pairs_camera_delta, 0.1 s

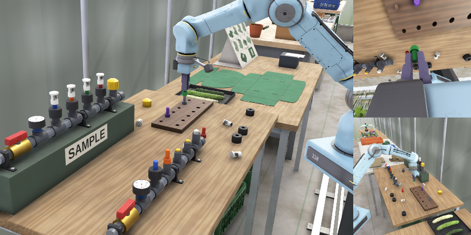R 28 -108 1386, -5 93 37, 40 -32 86, 11. Base. Camera 571, 5 -93 -37

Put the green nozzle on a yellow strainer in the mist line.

position x=-5 y=+22 z=-54 rotation rx=-0.1 ry=+0.0 rz=-0.1 grip=-2 | base forward=+0 left=+0 turn_left=+0.0
